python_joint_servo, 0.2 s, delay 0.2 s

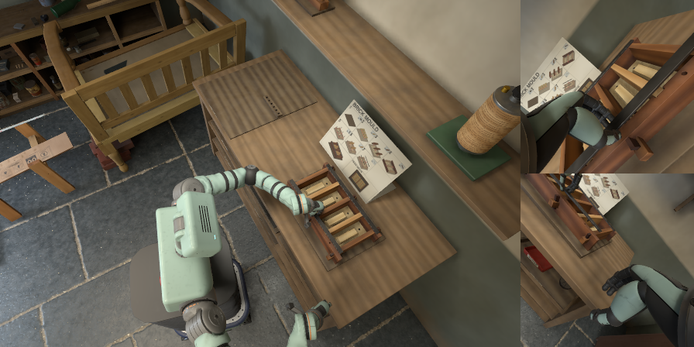R joints 52 90 -38 127 90 -67 57, 474 -271 143, -1 1 -100, 94 34 0, 36, tips 13 15 105, 17 63 105, 4 64 106. L joints 68 33 -40 97 72 -125 110, 596 108 116, 1 0 -100, -97 -24 -1, 14, tips 13 -24 104, 18 -51 105, 3 -51 106. Torso joints 194. Base. Camera 238 -344 1388, 11 48 -87, 97 -23 0
right.servo_j([0.907, 1.575, -0.663, 2.222, 1.576, -1.177, 0.995])
right.gripper.move(0.036)
right.move_thumb(0.013, 0.015, 0.105)
right.move_index(0.017, 0.063, 0.105)
right.move_middle(0.004, 0.064, 0.106)
left.servo_j([1.180, 0.573, -0.695, 1.699, 1.259, -2.188, 1.920])
left.gripper.move(0.014)
left.move_thumb(0.013, -0.024, 0.104)
left.move_index(0.018, -0.051, 0.105)
left.move_middle(0.003, -0.051, 0.106)
torso.move(0.194)
base.move(0.000, 0.000, 0.000)

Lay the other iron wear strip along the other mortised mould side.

left.servo_j([1.182, 0.569, -0.696, 1.704, 1.274, -2.210, 1.938])
left.gripper.move(0.000)
left.move_thumb(0.014, -0.034, 0.101)
left.move_index(0.018, -0.045, 0.103)
left.move_middle(0.004, -0.047, 0.103)
